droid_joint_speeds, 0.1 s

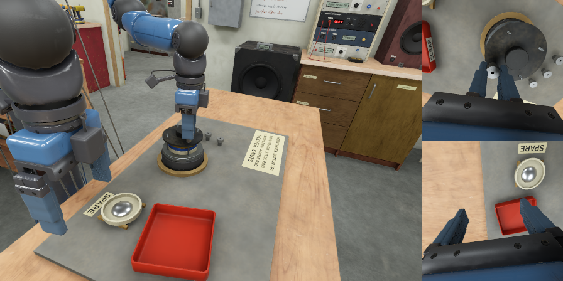R joints 35 16 100 0 -115 -35, 438 -465 1029, 0 0 -100, 0 100 0, 94. L joints -41 40 53 0 -93 45, 520 -163 989, 0 0 -100, -8 100 0, 23. Torso joints 825. Base. Camera 655 -673 1287, -12 84 -52, 98 18 7

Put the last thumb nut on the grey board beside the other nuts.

[0.00, 0.00, 0.01, 0.00, 0.00, 0.00, 0.00, 0.00, 0.01, 0.02, 0.00, -0.04, 2.24, 1.00, 0.000, 0.000, 0.000, 0.00]
